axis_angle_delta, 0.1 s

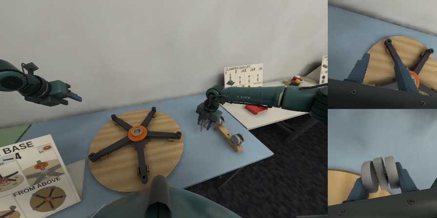R 517 -241 119, 0 1 -100, -75 -66 0, 47. L 512 379 307, 61 0 -79, 19 -97 15, 48. Base. Camera 114 -3 580, 77 -3 -64, -4 -100 0

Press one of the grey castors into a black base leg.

right position: -0.1 2.6 0.3; rotation: 0.00 0.00 -1.00 9.5; gripper: 3.7
left position: 0.0 0.0 0.0
